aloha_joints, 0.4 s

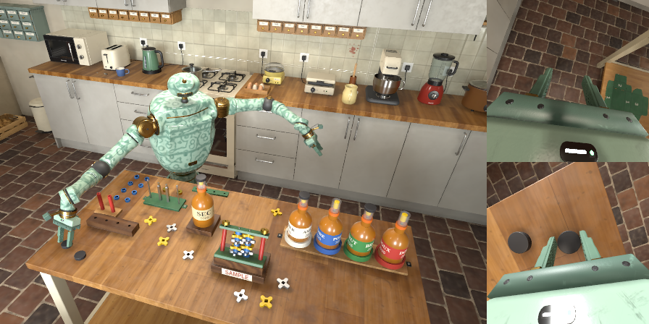R joints 25 59 24 66 66 -101 -122, 424 -764 26, 20 -36 -91, -88 -48 0, 45. L joints 92 79 -85 81 -142 67 36, 577 649 93, 48 43 -77, 66 -75 -1, 57. Torso joints 223. Base. Camera 1681 -731 1106, -68 49 -54, 58 82 2
[1.598, 1.376, -1.476, 1.416, -2.470, 1.168, 0.630, 0.52, 0.431, 1.030, 0.411, 1.153, 1.158, -1.764, -2.129, 0.41, 0.223, 0.000, 0.000, 0.000]

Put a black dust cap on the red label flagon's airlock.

[1.609, 1.378, -1.471, 1.418, -2.471, 1.184, 0.616, 0.52, 0.429, 1.037, 0.418, 1.162, 1.170, -1.782, -2.121, 0.30, 0.223, 0.000, 0.000, 0.000]
